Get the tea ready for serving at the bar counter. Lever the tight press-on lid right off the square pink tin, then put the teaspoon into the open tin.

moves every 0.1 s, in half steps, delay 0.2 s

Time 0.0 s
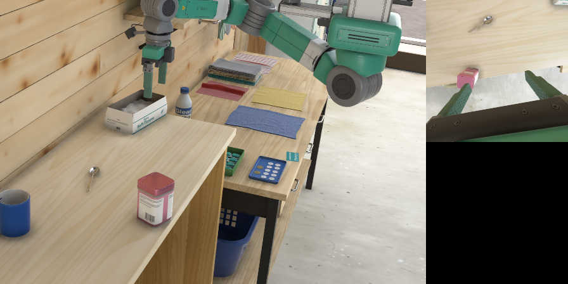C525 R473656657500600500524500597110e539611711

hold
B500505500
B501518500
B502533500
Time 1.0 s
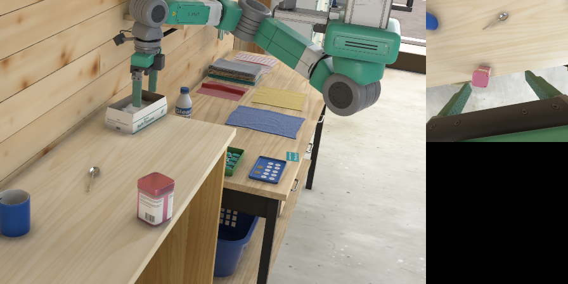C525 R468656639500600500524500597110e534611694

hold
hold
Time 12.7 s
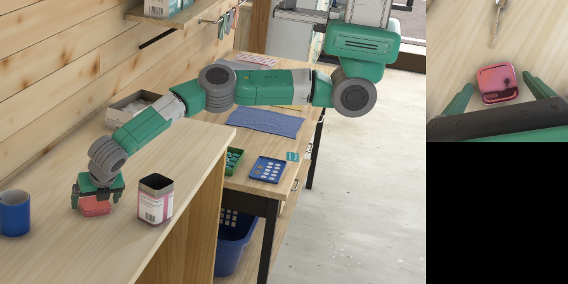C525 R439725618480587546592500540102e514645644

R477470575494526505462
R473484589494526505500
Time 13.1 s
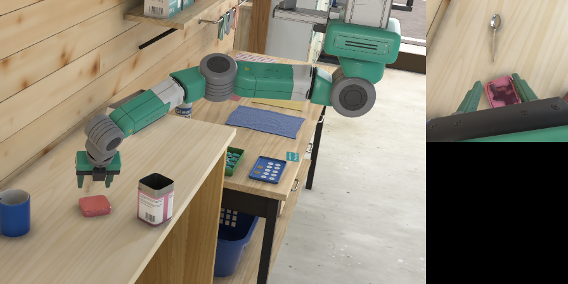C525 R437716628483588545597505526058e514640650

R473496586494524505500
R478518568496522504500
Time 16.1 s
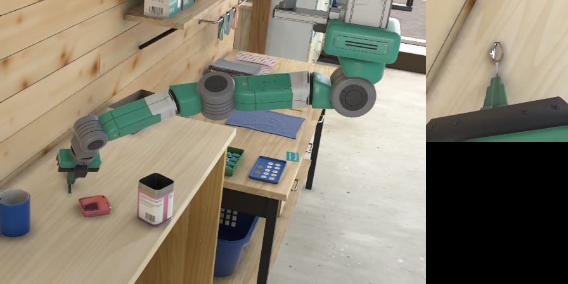C525 R417727647469586541590513541000e515652647

R515508513515484487500
R507518510507492493500
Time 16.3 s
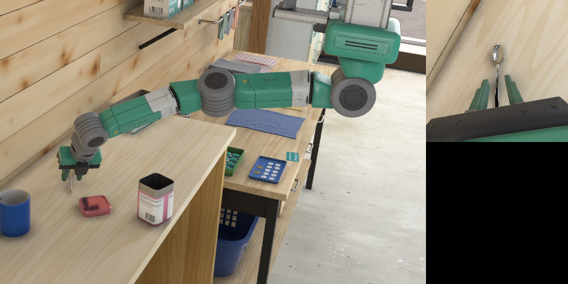C525 R418725648470585543589509544040e515651648

R503522503
R501516499
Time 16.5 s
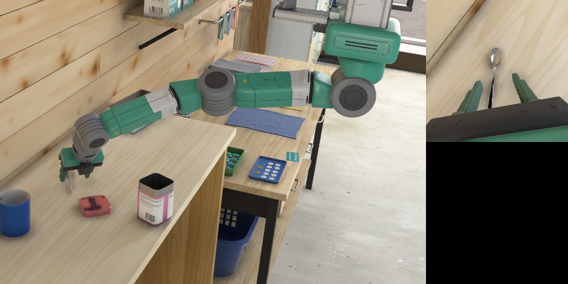C525 R420725650472584546587501550061e515651649

R500508500
hold
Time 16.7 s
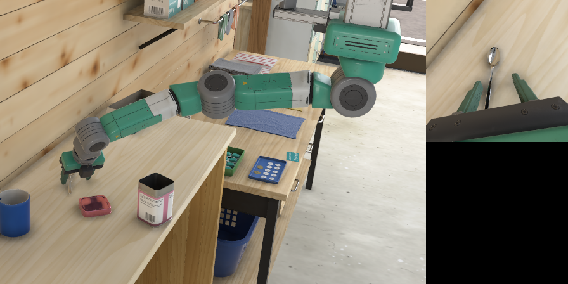C525 R420728650472584547586500551061e515652648

R499500499
hold
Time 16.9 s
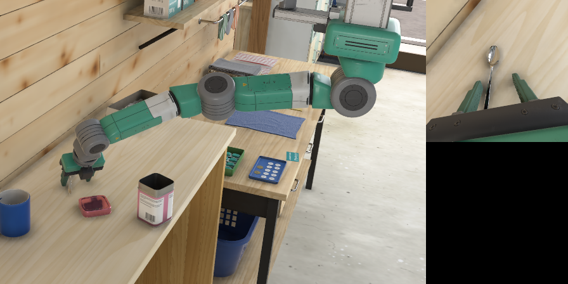C525 R420729650472584547586500551061e515653647

hold
R500502500500500500460
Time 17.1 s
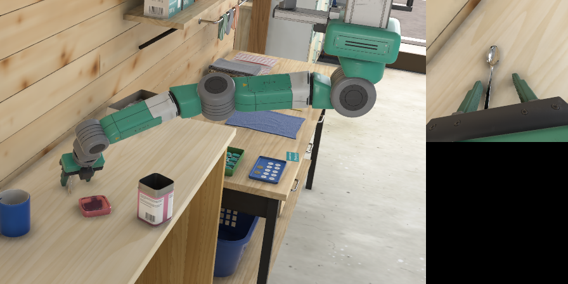C525 R420729650472584547586500551061e515653647

R500502500500500500460
R500502500500500500460
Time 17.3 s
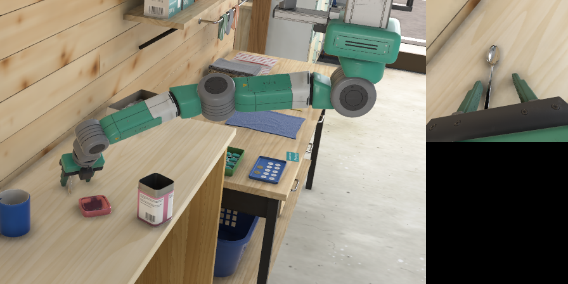C525 R420729650472584547586500551061e515653647

R500502500500500500464
hold
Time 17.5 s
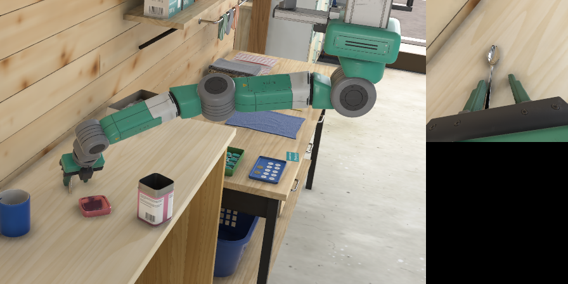C525 R420729650473584547586500551036e515653647

hold
R500490500
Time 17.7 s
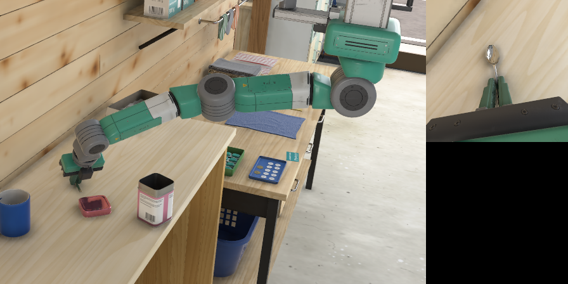C525 R420729650473584547586500551006e515653647

R501474499497500500500
R509450495492502497500
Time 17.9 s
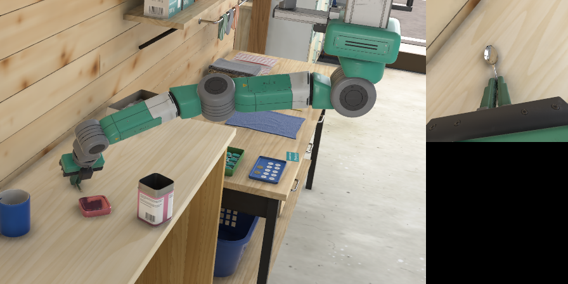C525 R420729650473584547586500551006e515653647

R523432487482504492500
R542426472472506487500
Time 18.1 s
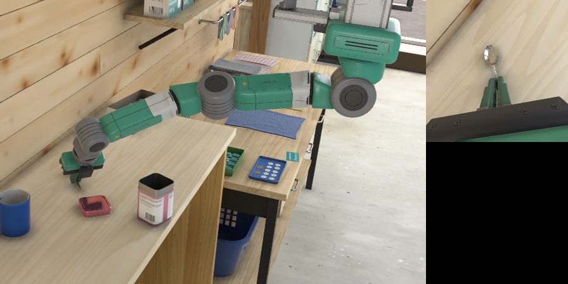C525 R420726650472584546586500551006e515651649

R562428458464508484500
R573430450458510481500
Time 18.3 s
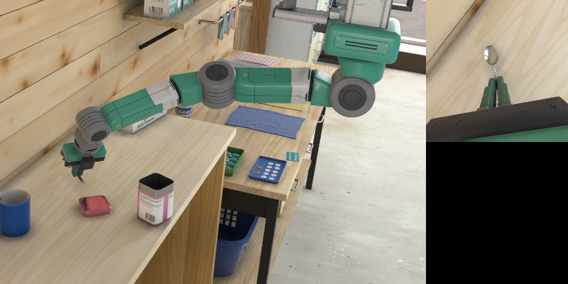C525 R422719648475587541587501550006e515645655

R575430448457510480500
R572430448457510480500
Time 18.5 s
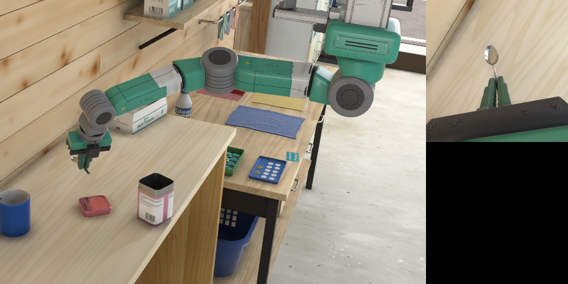C525 R428712644480593531588503547006e516638663

R573430447457510480500
R573428447457510480500
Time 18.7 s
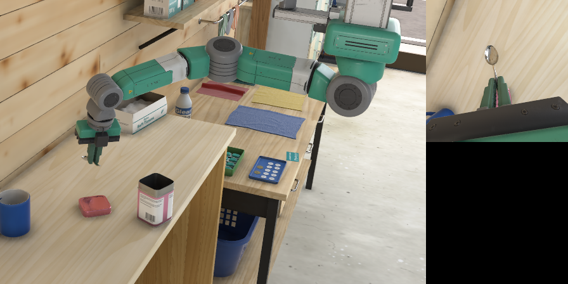C525 R436704638487598517590505543006e518633671

R573428447457510480500
R573428447457510480500
